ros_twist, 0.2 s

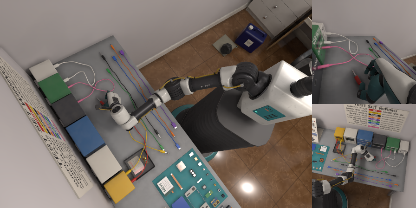R 345 -688 27, 19 -38 -91, -89 -45 0, 15, tips 17 26 107, 17 68 108, 6 43 74, -10 40 66, -22 39 60. Base. Camera 591 -435 1118, -35 0 -94, -51 84 18

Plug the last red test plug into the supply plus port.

twist: {linear: {x: 0.019, y: -0.069, z: -0.050}, angular: {x: -0.03, y: 0.02, z: -0.16}}
gripper: {position: 0.016}
thumb: {thumb_x: 0.000, thumb_y: 0.000, thumb_z: 0.000}
index: {index_x: 0.001, index_y: 0.005, index_z: 0.000}
middle: {middle_x: 0.000, middle_y: 0.000, middle_z: 0.000}
ring: {ring_x: 0.000, ring_y: 0.000, ring_z: 0.000}
little: {little_x: 0.000, little_y: 0.000, little_z: 0.000}
cmd_vel: {linear: {x: 0.000, y: 0.000}, angular: {z: 0.00}}
